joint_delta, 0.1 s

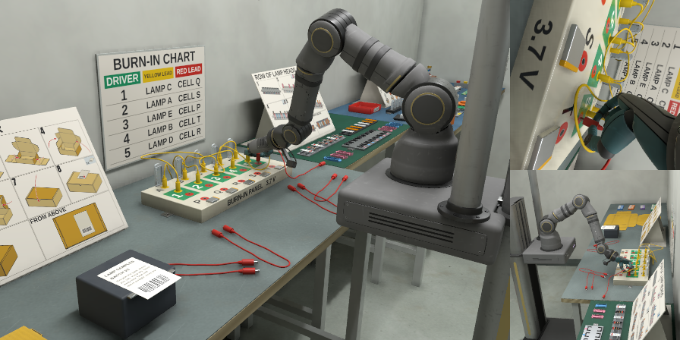R joints -8 53 -24 109 0 -40 -44, 580 -162 58, 40 -70 -59, 87 49 1, 1, tips 14 32 90, 15 52 92, 5 38 52. Torso joints 585. Base. Camera -182 1059 499, 51 -80 -32, -84 -54 2

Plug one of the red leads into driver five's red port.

R500507501499504496499499t502513493i502488493m500500500 B500500500
